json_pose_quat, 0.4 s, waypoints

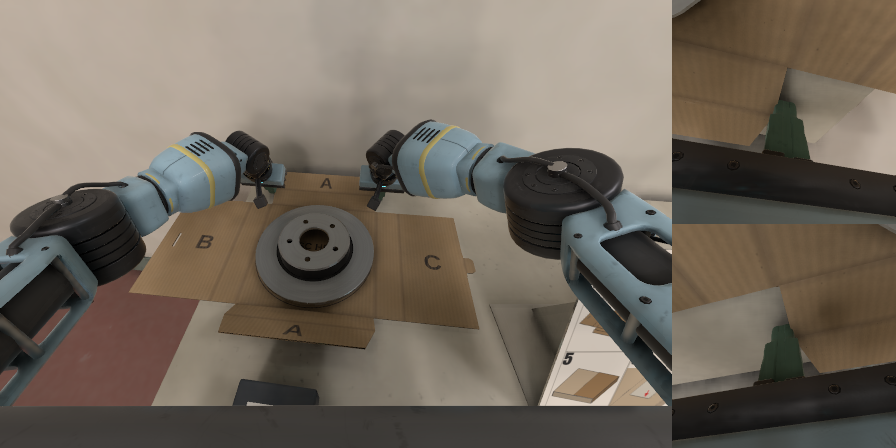R 715 -121 17, 36 -6 -93, 13 99 -2, 0. L 743 181 18, 44 -3 -90, 9 100 2, 0. Base. Head 0 50. Camera 178 0 537, 64 0 -77, 0 -100 0
{"right": {"position": [0.715, -0.121, 0.017], "rotation": [0.184, 0.060, 0.981, -0.019], "gripper": 0.000}, "left": {"position": [0.743, 0.181, 0.018], "rotation": [0.228, 0.046, 0.973, -0.003], "gripper": 0.000}, "base": [0.000, 0.000, 0.000], "head": [0.000, 0.873]}

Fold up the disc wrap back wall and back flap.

{"right": {"position": [0.695, -0.109, 0.045], "rotation": [0.187, 0.057, 0.981, -0.009]}, "left": {"position": [0.724, 0.172, 0.048], "rotation": [0.228, 0.051, 0.972, -0.013]}}
